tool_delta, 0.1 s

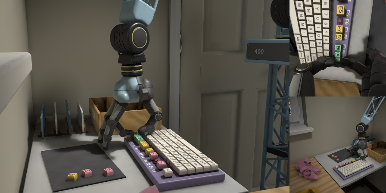R -26 269 833, 5 100 2, -95 6 -30, 11, tips 0 -19 158, 30 94 176, 0 16 160, -30 98 175. Base. Camera 306, 0 18 98, 100 0 0

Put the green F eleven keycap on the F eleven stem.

R500500500500500500503t500498500i500500500m500502500r500500500 B500500500
